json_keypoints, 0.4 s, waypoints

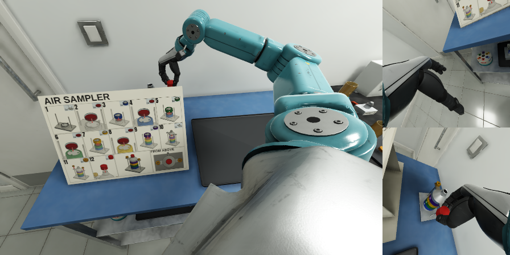R 509 -442 1063, 0 1 -100, 100 7 0, 23, tips 18 27 124, 20 66 125, 3 65 124. L 364 196 892, -6 0 -100, -100 0 6, 96, tips 15 12 123, 21 -106 124, 4 -106 125. Base. Head -53 46. Camera 118 -64 1361, 42 -55 -72, -80 -61 0
{"right": {"points": [509.1, -443.7, 1182.6, 487.4, -443.9, 1062.6, 530.5, -440.6, 1062.6], "thumb": [17.7, 27.2, 124.0], "index": [19.8, 65.5, 124.9], "middle": [3.4, 65.4, 124.3]}, "left": {"points": [371.6, 195.4, 1012.3, 306.6, 195.7, 895.9, 422.4, 195.7, 889.0], "thumb": [15.1, 12.0, 123.1], "index": [21.2, -105.7, 124.2], "middle": [4.1, -106.2, 125.3]}, "base": [0.0, 0.0, 0.000], "head": [-0.919, 0.801]}

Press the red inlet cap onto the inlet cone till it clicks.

{"right": {"points": [593.9, -421.6, 1182.6, 579.5, -419.6, 1062.6, 608.0, -423.6, 1062.6], "thumb": [19.1, 61.5, 109.4], "index": [19.8, 42.0, 115.0], "middle": [4.9, 53.6, 120.0]}, "left": {"points": [370.8, 194.9, 1012.2, 306.6, 195.3, 895.4, 422.4, 195.3, 889.3]}, "base": [0.1, 0.1, 0.000]}
